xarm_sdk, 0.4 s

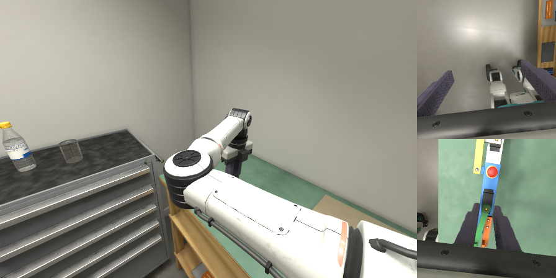R 493 -470 127, 4 0 -100, -2 -100 0, 26. L 409 163 319, 0 0 -100, 0 -100 0, 128. Base. Head -40 25. Camera 141 -59 561, 70 -58 -42, -64 -77 0
right.set_servo_cartesian([493.0, -470.3, 126.9, -179.8, -2.5, -1.3])
right.set_gripper_position(171)
left.set_servo_cartesian([409.4, 163.2, 318.7, 180.0, 0.0, 0.1])
left.set_gripper_position(850)
base.move(0.0, 0.0, 0.0)
head.move(-39.9, 25.1)

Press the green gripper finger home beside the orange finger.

right.set_servo_cartesian([485.7, -473.7, 209.1, -179.8, -2.2, -1.3])
right.set_gripper_position(407)
left.set_servo_cartesian([409.3, 163.3, 318.7, 180.0, 0.0, 0.1])
base.move(-0.1, 0.0, 0.0)
